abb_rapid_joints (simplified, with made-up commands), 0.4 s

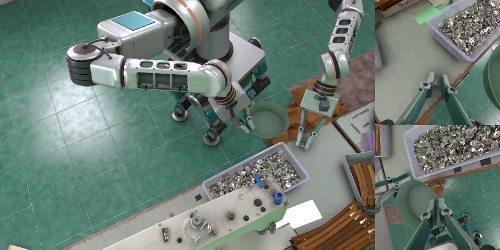R joints 31 109 6 130 -90 72 -137, 527 -374 106, 29 25 -93, -35 -87 -34, 4. L joints 111 -11 -81 62 -119 71 -23, 673 -265 21, 16 -55 -82, -96 -27 0, 15. Torso joints 106. Camera 854 -842 1063, -42 31 -85, 72 69 -11
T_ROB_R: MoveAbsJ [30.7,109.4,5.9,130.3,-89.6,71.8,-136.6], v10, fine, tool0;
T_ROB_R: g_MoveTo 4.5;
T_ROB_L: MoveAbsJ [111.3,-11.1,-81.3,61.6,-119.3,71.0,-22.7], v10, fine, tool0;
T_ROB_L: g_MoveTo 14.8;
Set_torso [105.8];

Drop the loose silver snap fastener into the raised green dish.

T_ROB_R: MoveAbsJ [30.9,109.3,5.8,130.3,-89.6,71.9,-136.6], v10, fine, tool0;
T_ROB_R: g_MoveTo 0.0;
T_ROB_L: MoveAbsJ [112.3,-11.1,-80.9,61.9,-118.9,71.8,-22.6], v10, fine, tool0;
T_ROB_L: g_MoveTo 10.7;
